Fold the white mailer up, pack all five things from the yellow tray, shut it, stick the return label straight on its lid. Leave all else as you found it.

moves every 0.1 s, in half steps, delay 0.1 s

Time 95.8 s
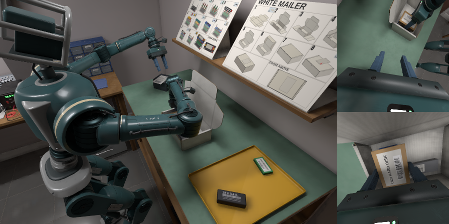C538 R505667446513599505541500409077e510610369 L483620508529585455424491435045e399591507

R500522500
R500508498
R500506498
hold
R500506498500500502514
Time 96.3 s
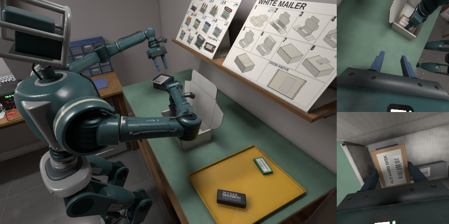C538 R505670446513599506541500409077e510611369 L483620508529585455424491435045e399591507

R500506498500500502513
hold
hold
R500494500
R500466500
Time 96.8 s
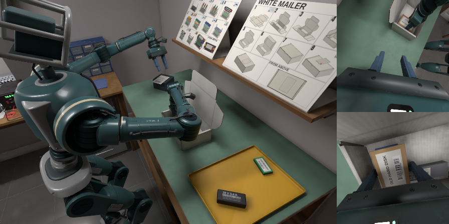C538 R505671446512599506541500409090e510611369 L483620508529585455424491435045e399591507

R500430500e508462500
R504410491
R512414476500502498505
R529444445500504498500
R543476417501506496500
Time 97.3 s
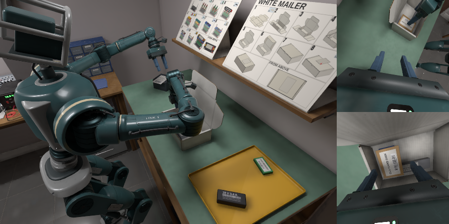C538 R508652441514599506540500408095e513603363 L483620508529585455424491435045e399591507

R551494399501508496500
R552496397501508496500e501490394
R552496397501508496500e494484398
R552496397499508496500
R552498397499508496504
